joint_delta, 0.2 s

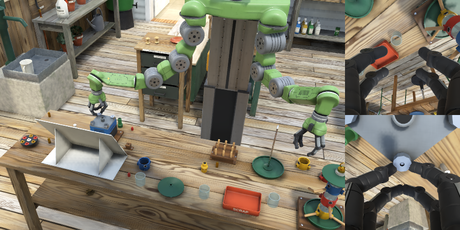R joints 63 22 22 58 128 120 116, 279 -697 140, -14 -16 -98, 75 -67 0, 14, tips 17 -14 146, 18 16 146, -18 5 141, -18 -4 141. L joints 35 -4 83 41 129 152 -38, 489 419 311, 17 -12 -98, 58 81 0, 44, tips 18 30 146, 18 -30 147, -18 -29 146, -18 30 147. Torso joints 803. Base. Camera 1712 162 1270, -78 -22 -58, -28 96 1

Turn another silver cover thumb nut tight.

R495502501496491516515486t502533479i499454467m500468477r500532477 L501506494498502498501501t500500500i500500500m500500500r500500500
